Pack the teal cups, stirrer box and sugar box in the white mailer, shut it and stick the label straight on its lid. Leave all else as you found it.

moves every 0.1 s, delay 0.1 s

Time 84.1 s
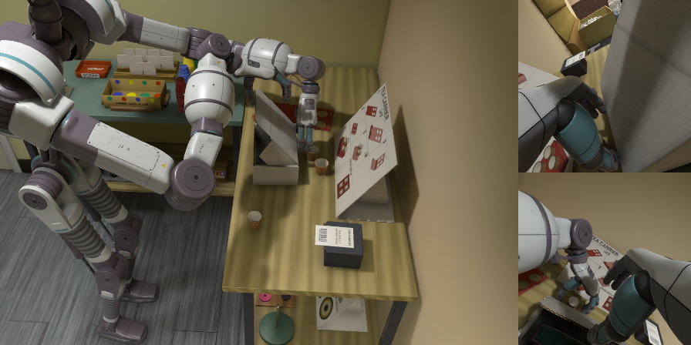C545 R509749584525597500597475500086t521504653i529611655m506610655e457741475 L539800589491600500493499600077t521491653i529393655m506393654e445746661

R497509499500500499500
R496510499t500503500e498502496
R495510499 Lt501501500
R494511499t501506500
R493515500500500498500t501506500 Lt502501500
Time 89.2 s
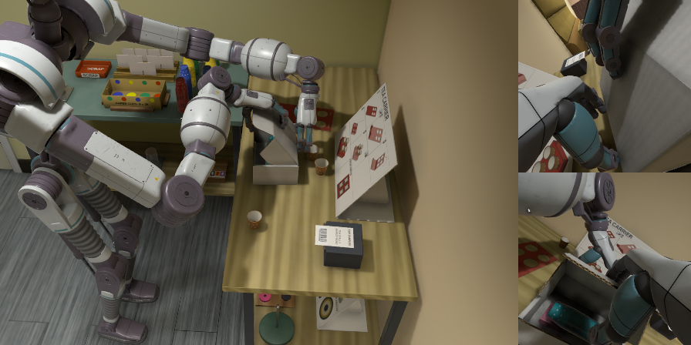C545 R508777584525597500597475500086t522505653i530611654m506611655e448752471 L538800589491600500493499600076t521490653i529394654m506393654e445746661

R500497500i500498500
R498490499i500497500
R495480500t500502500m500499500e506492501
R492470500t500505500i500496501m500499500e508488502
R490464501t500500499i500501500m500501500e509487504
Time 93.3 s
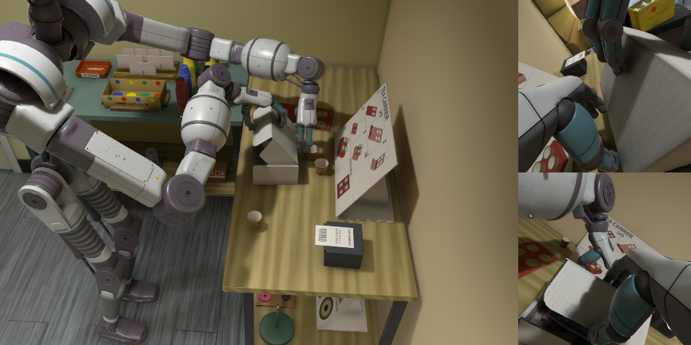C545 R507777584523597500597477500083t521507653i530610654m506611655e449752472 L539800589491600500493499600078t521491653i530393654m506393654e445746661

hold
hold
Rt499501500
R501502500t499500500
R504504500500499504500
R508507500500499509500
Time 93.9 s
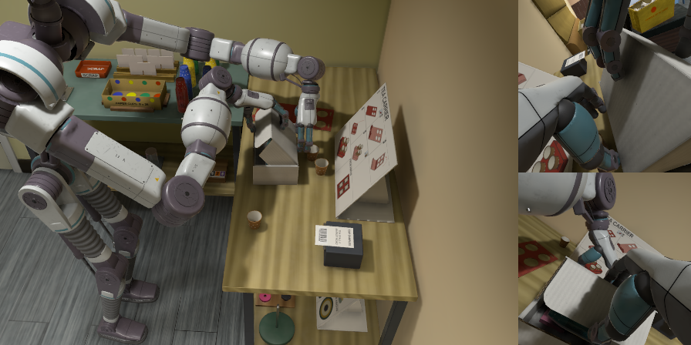C545 R508778584523597500597477500083t522507654i530610654m506611655e448753471 L538800589491600500493499600078t521491653i530393654m506393654e445746661

R511510500500500512500t499500499
R511514500500500512500e503497506
R507514500500500507500
R503512499m500499500
R499512499500500497500
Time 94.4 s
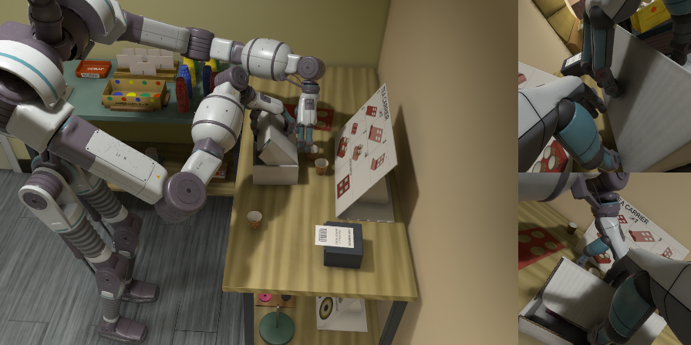C545 R512784584506600500600494500087t521504653i530611654m506611655e449752474 L538800589491600500493499600078t521491653i530393654m506393654e445746661

R498512499500500493500
R497513500500500492500
R496512500500500492500t499504501
R494511500500500491500i499499501
R493511500500500490500t499505501
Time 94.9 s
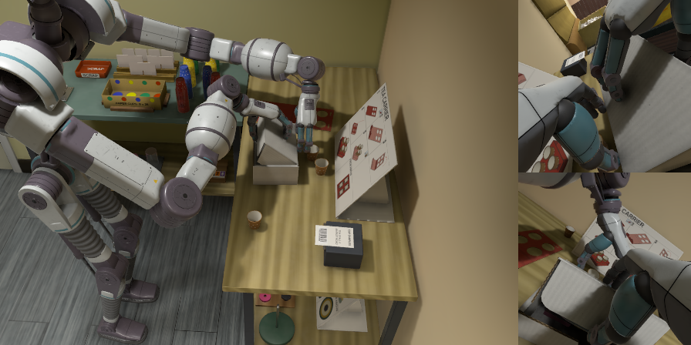C545 R511789584519598500598481500087t521504653i530611654m506611654e446755472 L538800589491600500493499600078t521491653i530393654m506393654e445746661

R494510500500500492500m500498500e494505494
R495507499500500494500i500498500e497503495
Rt500504500i500497500
Ri500496500
Rm500496500
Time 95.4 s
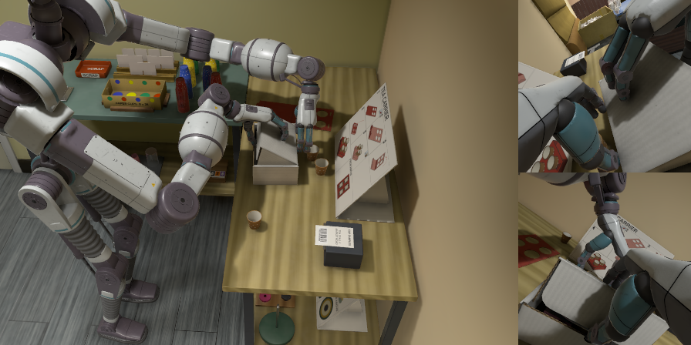C545 R509791584530595500595470500086t521506653i530612655m506612654e444758470 L538800589491600500493499600078t521491653i530393654m506393654e445746661

hold
R499502500i500496500m500496500
R498502500500500502500i500495500
R498503500500500504500m500495500
R497504500500500508500
R496505500500500511500i500495500
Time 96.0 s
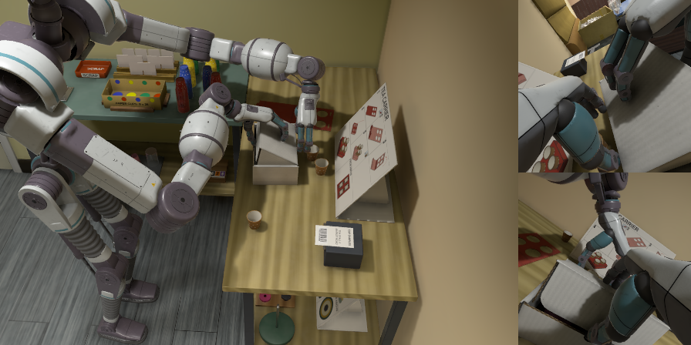C545 R509792584527596500596473500085t521506653i530611654m506611654e444758470 L538800589491600500493499600078t522491653i530393654m506393654e445746661

R496506500500500514500i500495500
R497508500501500515500m500494500
R497509500501500513500m500493500e502499505
R498509500500500510500e502499504
R498509500500500507500t500501500i500499500m500492500e500500503 Le501497502
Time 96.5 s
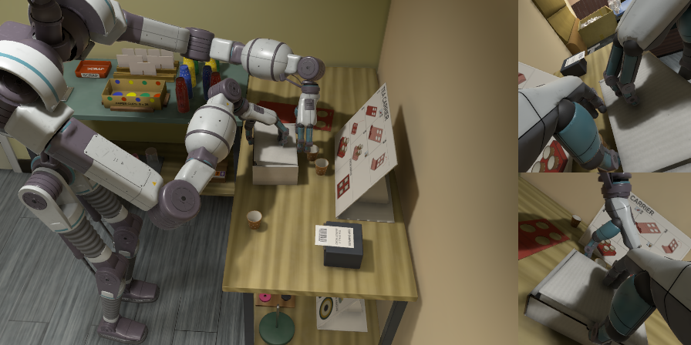C545 R507794584506600500600494500082t521507653i530607654m506613654e445757473 L538800589491600500493499600078t522491653i530393654m506393654e445746661

R498510500i500500501m500491500
Rt500499499i500501500
Rt500498500i500502500
R499504500i500502500m500499500 Lt499500500
Ri500503500m500500501
R499503500m500501501 L501499500
R500498500m500502501 L502494500
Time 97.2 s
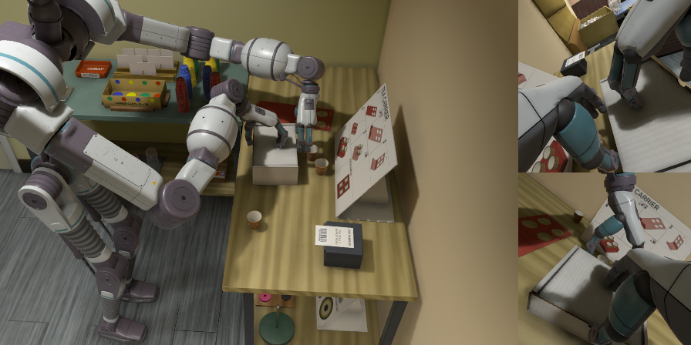C545 R506796584503600500600497500081t521506653i530608655m506606654e445757473 L538800589491600500493499600078t521491653i530393654m506393654e445745661

R500491499t500502500i500498500m500497500 L503487501500500499500
R502482491500501498500t500505500i500494500m500494500 L506478508498499498500t501500500
R503477481500502494500t500508500i500490500m500491500 L506472517496497496500
R506483466500502490500t500510500i500489500m500490500e495494466 L501477533495496493500
R509491453500502487500t500511500i500489500m500489500e489495454 L495486547494495491500
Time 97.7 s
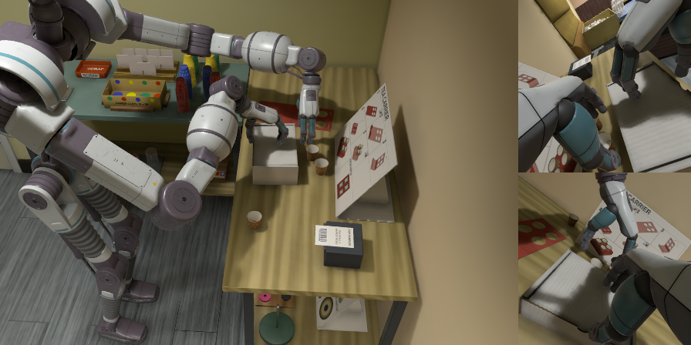C545 R508789580507600500600493499072t521510653i530604655m506601655e446756469 L541792592494600497492502600078t521491653i530393654m506393654e444742664

R511498447500503486500t500510500i500489500m500489500e483498449 L486494553495496491500
R511501447500503485500t500510500i500489500m500495500e480499450 L478500552497498492500
R511504447500503485500t500509500i500495500m500495500e477499452 L473505549499499492500
R511506446500503485500t500508500i500495500e473500454 L471508547500500492500
R512507446500503484500t500501500m500497500e471500457 L472508543502501493500
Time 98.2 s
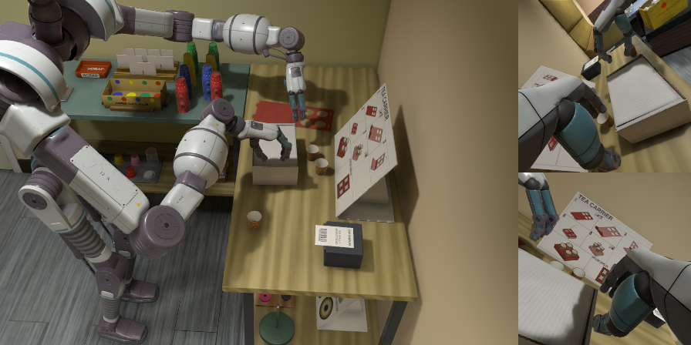C545 R515787550535594500594465493040t521527653i530588655m506587655e434754439 L532789621513599491487511599078t522491653i530393654m506393654e418737689

R511509446500503484500t500499500i500499500e470500460 L475508538504501494500
R511511447500503484500t500500499i500499500e469500463 L483506528503501496500
R512511447500503483500t500505499i500498499m500499499e469500467 L491504517502501498500
R513512447500503482500t500502500i500499500m500500499e469501471 L497503508502501499500
R513512446500504482500i500499500e471502476
